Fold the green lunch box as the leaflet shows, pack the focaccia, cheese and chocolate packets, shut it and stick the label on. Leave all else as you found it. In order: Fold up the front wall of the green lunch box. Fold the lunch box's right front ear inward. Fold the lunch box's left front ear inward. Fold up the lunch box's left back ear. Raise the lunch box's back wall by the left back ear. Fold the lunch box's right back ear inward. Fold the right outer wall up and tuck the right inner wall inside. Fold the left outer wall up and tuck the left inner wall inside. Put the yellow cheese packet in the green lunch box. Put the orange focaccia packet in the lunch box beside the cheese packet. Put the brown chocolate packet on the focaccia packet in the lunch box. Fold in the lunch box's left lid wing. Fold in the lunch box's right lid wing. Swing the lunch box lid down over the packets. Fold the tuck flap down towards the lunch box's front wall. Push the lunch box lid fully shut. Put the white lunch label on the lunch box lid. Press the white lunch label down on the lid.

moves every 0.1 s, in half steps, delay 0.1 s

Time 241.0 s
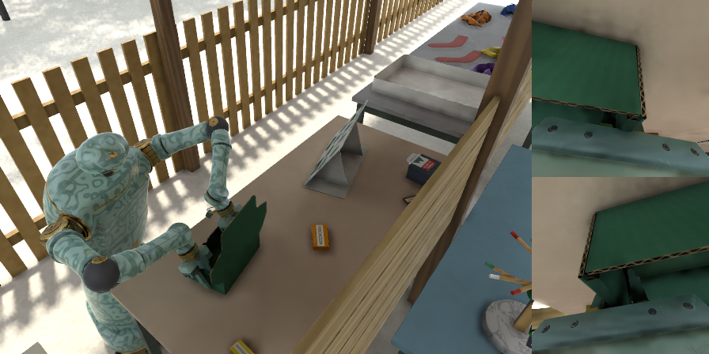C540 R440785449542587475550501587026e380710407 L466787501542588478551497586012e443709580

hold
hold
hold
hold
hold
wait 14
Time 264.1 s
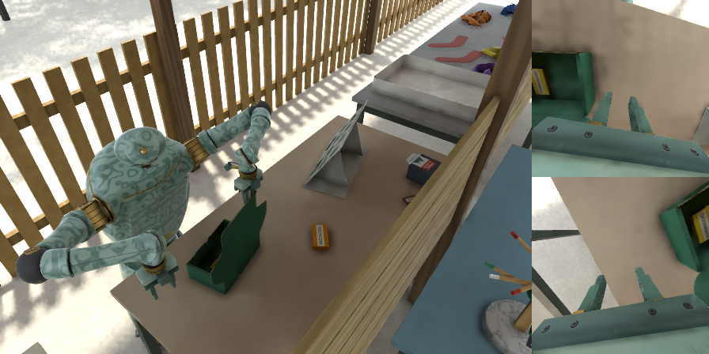C540 R409756424500600500576500565052e338701409 L474757522499600501565500576030e485700595

hold
hold
R497500501
hold
hold
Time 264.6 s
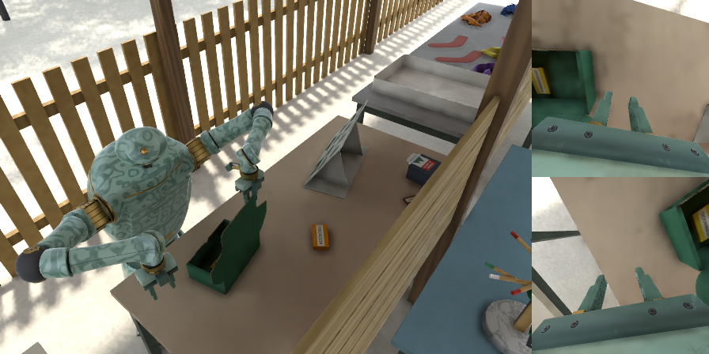C540 R409757424500600500577500564052e338701410 L475757522500600501566500575030e488700593

hold
L514482509500484500540e500508511
L528466517500468500540e499512519
L534458522500462500540e499514525
L534460522500462500521e498512521
L535462520500462500500e496506516
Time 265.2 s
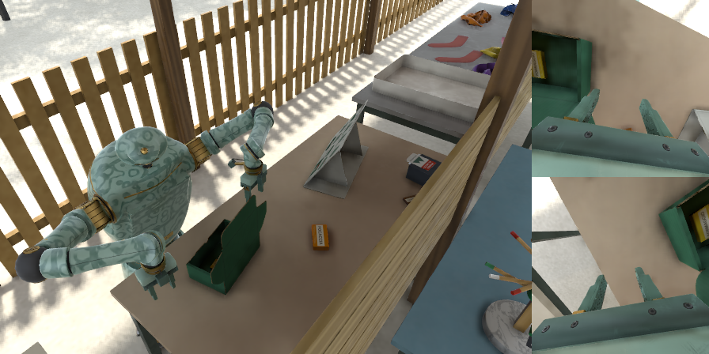C540 R409756424500600500577500564052e338701410 L479752525499600500552500586085e487702597

L537466516501462498500e498504512
L539474511501462498500e501506503
L541482505500462500500e503506499
L541492499500462500500
L539500494501460498500
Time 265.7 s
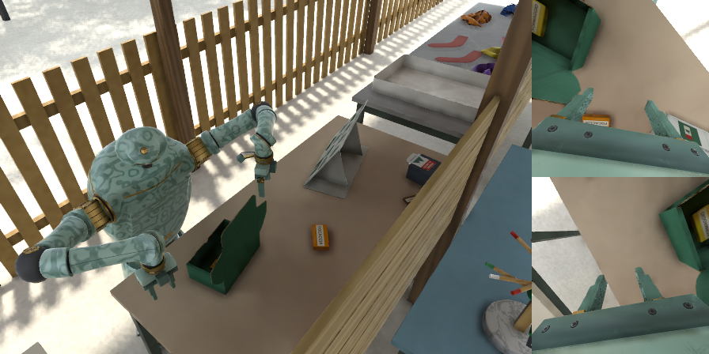C540 R409757424500600500577500564052e338701410 L490744528499600500516500599091e487704599

L538506489501462498500
L537510486500462500500
L539518481500462500500
L541524477500462500500
L542526475498462499500
